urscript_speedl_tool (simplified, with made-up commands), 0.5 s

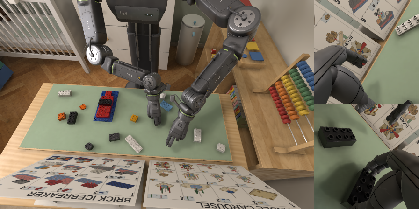R 17 670 323, 0 100 0, 12 0 -99, 57, tips 13 4 105, 20 74 105, 5 74 105, -8 35 48, -18 34 44. L 90 615 210, 0 100 0, 48 0 88, 81, tips 12 11 103, 20 -89 104, 6 -89 106, -8 -34 55, -17 -33 50. Base. Camera 700, 2 86 51, 100 -3 0

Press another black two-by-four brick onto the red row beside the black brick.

right: speedl(in_tool([-0.193, -0.055, -0.070, 0.01, -0.01, -0.93]), a=5)
right: rq_move(121)
right: set_thumb([0.000, 0.004, -0.002])
right: set_index([0.000, -0.002, 0.000])
right: set_middle([0.001, -0.002, 0.000])
right: set_ring([-0.002, 0.001, -0.001])
right: set_little([-0.001, 0.002, -0.002])
left: speedl(in_tool([0.001, 0.000, 0.000, 0.00, 0.00, 0.00]), a=5)
left: rq_move(0)
left: set_thumb([0.000, 0.000, 0.000])
left: set_index([0.000, 0.000, 0.000])
left: set_middle([0.000, 0.000, 0.000])
left: set_ring([0.000, 0.000, 0.000])
left: set_little([0.000, 0.000, 0.000])
set_base([0.000, 0.000, 0.000])
